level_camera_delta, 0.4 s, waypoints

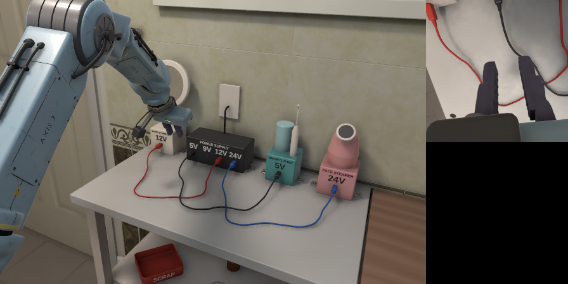R -110 374 887, 20 89 41, 90 1 -44, 22. Base. Camera 522, 1 42 91, 100 -2 0

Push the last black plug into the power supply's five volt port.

done
